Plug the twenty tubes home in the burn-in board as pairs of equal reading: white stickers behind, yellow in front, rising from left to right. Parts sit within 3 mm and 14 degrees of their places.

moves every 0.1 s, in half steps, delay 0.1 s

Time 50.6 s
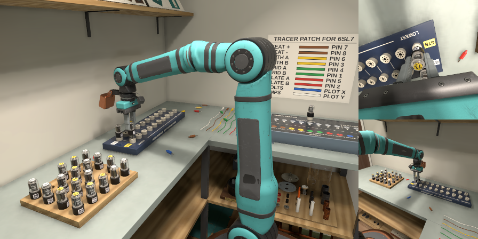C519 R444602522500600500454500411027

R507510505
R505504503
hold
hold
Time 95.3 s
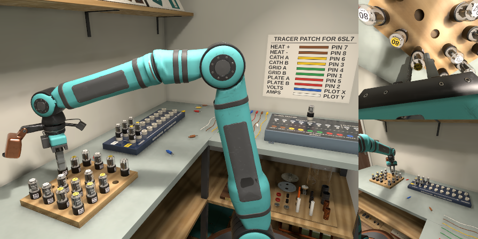C519 R396608450500600500555500416028

R515392524500496500500
R529408546500492500500
R546440574500492500500
R558470590500490500500
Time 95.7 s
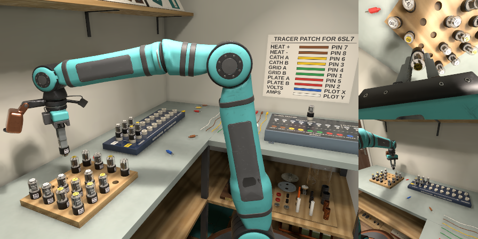C519 R400589456500600500558500418028

R563488599500490500500
R563494602502490499500
R563498602502490499500
R564498604503490500500
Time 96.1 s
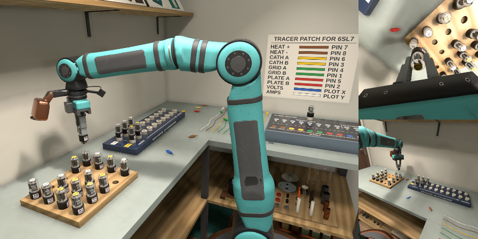C519 R411587474500600499563500422028

R565500602503490500500
R565498602503490500500
R563498602502490499500
R563498602502492499500
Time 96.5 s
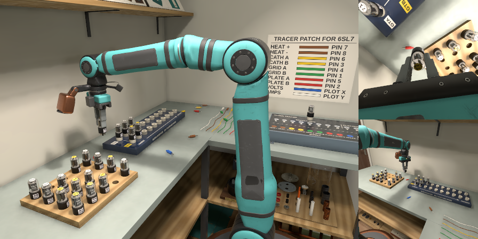C519 R423587494499600500568500427028

R563500602502492499500
R565500602502490499500
R565498602502490499500
R564498601502490499500
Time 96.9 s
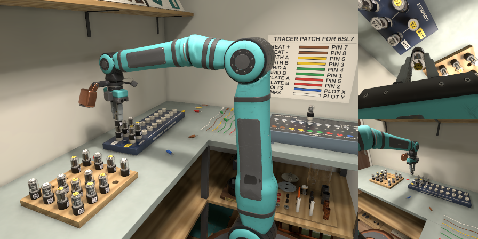C519 R435587514499600499573500431028

R563498602502490499500
R563500602502490499500
R564500604502490499500
R560498596502490499500
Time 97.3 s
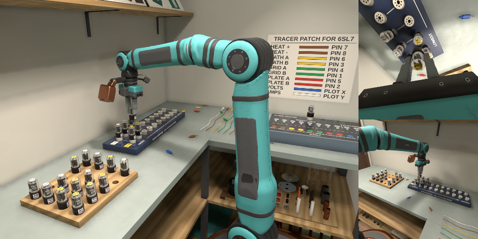C519 R446587533499600499577500436028

R544496568
R523498536
R509498511
hold
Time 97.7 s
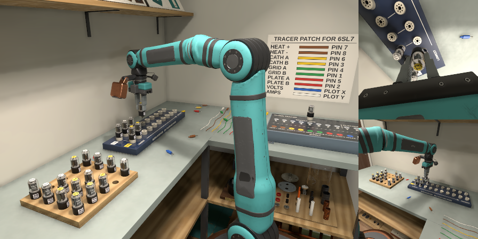C519 R454587545500600499579500439028

hold
R502498499
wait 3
R502498496
hold
hold
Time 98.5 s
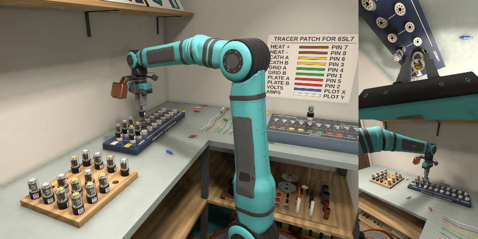C519 R454587545500600500579500439028

R500496497
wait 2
R504528502
R507558505
R505574506
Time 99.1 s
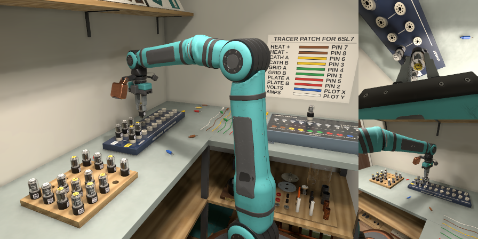C519 R454589545500600500579500439028

R504566505501500502500
R503548500
R504532499
R506518500
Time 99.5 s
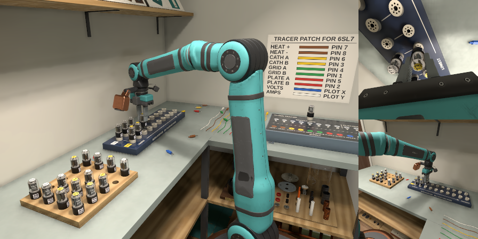C519 R454602546500600500579500439028

R507510505
R505504503
hold
hold
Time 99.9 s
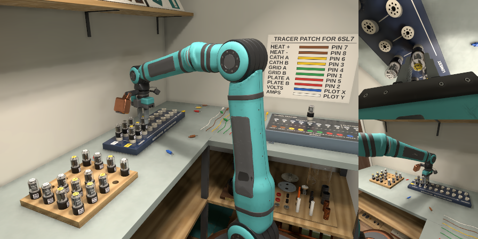C519 R455605547499600499579500439028

R503502500
R503502497
R500502494
R499502493
R499502493
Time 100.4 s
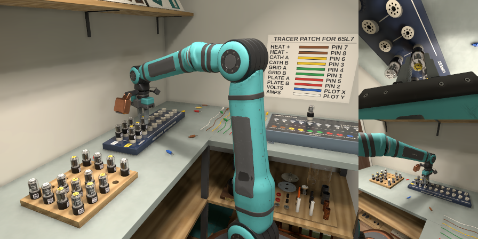C519 R455605547499600500579501439028

hold
R499496496
hold
hold
